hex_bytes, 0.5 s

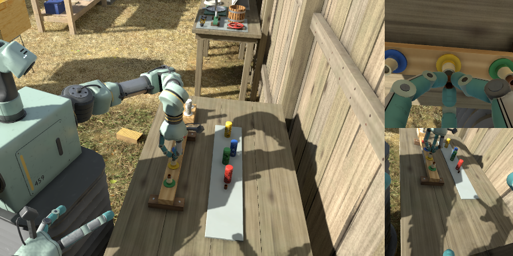R -202 597 425, 49 35 80, 82 12 -56, 142, tips 0 -82 147, 71 41 147, -71 41 147. L -35 769 882, 0 100 0, 48 0 -88, 7, tips 0 11 146, 9 -5 147, -11 -5 146. Base. Camera 877, 2 59 80, 100 -4 0

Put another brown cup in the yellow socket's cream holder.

8008008008008008000008008008008008008008008008008047F988A800800800FFF800800800800800800800800800800800800
